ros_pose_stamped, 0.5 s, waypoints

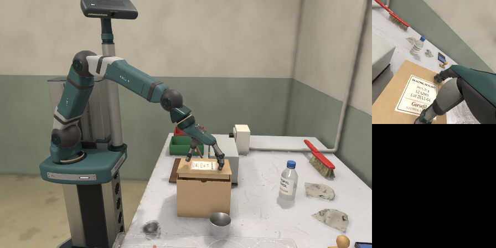R 239 589 184, 0 -1 -100, 31 95 -1, 96, tips 15 -12 123, 21 106 124, 4 106 125. Camera 1028 596 582, -95 -8 -32, -9 100 0
pose: {position: {x: 0.2387, y: 0.5890, z: 0.1835}, orientation: {x: 0.157, y: 0.988, z: -0.004, w: 0.001}}
gripper: {position: 0.0960}
thumb: {thumb_x: 0.0150, thumb_y: -0.0120, thumb_z: 0.1231}
index: {index_x: 0.0212, index_y: 0.1056, index_z: 0.1243}
middle: {middle_x: 0.0041, middle_y: 0.1063, middle_z: 0.1253}

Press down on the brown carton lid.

pose: {position: {x: 0.2415, y: 0.5896, z: 0.1766}, orientation: {x: 0.158, y: 0.988, z: -0.004, w: 0.001}}
middle: {middle_x: 0.0040, middle_y: 0.1063, middle_z: 0.1253}
